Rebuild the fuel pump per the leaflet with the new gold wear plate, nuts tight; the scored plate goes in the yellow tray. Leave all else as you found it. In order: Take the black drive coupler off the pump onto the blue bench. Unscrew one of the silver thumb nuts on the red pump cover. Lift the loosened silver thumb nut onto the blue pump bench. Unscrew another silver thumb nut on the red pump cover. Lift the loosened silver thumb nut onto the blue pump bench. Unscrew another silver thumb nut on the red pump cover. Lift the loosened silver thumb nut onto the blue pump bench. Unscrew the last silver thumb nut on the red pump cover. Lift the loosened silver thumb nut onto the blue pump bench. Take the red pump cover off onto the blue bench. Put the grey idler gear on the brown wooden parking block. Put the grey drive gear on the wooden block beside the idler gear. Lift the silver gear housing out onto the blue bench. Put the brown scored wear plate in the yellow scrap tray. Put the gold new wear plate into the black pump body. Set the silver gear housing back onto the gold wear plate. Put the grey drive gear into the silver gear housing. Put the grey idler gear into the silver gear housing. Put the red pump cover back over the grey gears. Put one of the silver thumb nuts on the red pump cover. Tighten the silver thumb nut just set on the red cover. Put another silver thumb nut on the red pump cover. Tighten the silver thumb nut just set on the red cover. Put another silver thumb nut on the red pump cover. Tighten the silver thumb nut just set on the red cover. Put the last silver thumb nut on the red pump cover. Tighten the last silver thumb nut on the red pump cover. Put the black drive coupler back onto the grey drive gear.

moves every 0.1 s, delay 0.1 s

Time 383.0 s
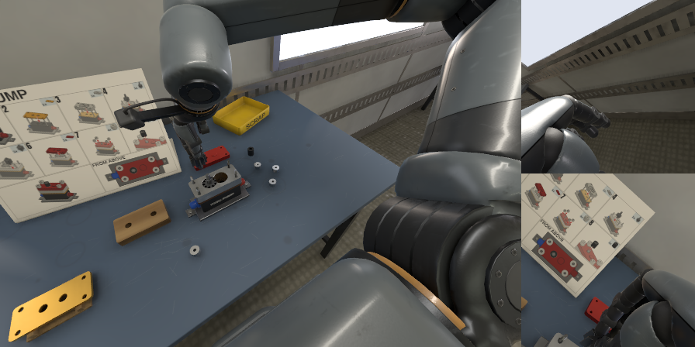C548 R461571327501600499446501584000t517538622i524555624m506556625r487542556e561505321 L343571211500600499598500478096t517513622i529394623m506393625r482393621e409578148

R457518482
R459522482
R460526482e446501498
R460528483501501500500e446504495
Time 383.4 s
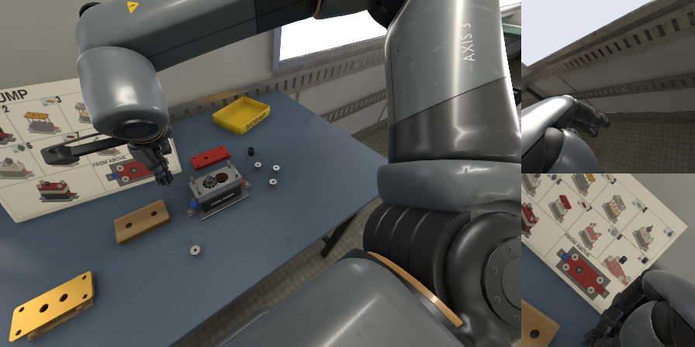C548 R443578319500600499447501585000t517538622i524555624m506556625r487542556e538503324 L343571211500600499598500478096t517513622i529394623m506393625r482393621e410578148

R462529484e449509494
R463529484500501501500e452513493
R467525487e459513492
R472521489
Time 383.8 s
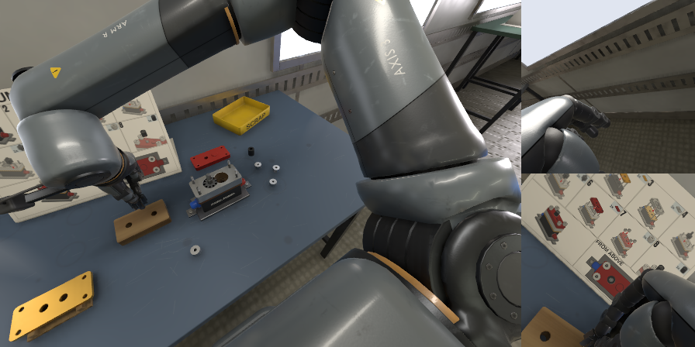C548 R426591312501600499448501585000t517538622i524555624m506556625r487542556e515506321 L343571211500600499598500478096t517513622i529394623m506393625r482393621e410578148

R480515492
R488509495
R495504498
hold
